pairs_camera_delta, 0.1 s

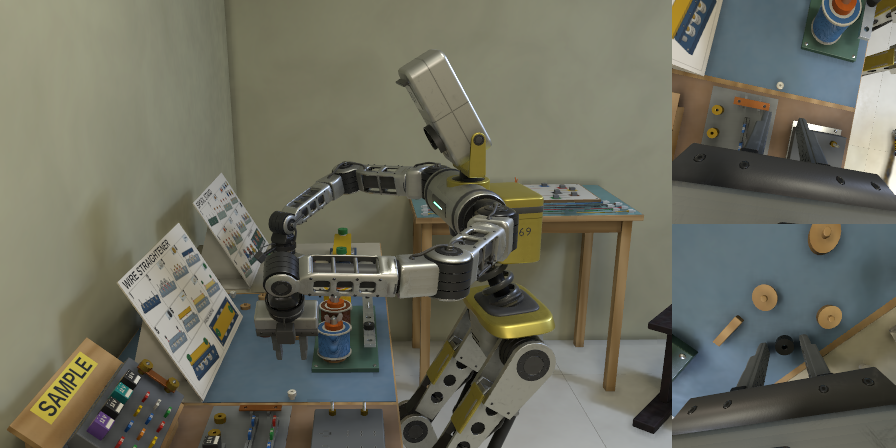R -141 197 1902, 2 96 28, -85 -13 51, 43. L -84 242 1276, 4 75 66, 100 -1 -4, 35. Base. Camera 733, -2 -96 -28

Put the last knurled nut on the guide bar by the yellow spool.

R: position x=+0 y=+3 z=+1 | base forward=+0 left=+0 turn_left=+0.0
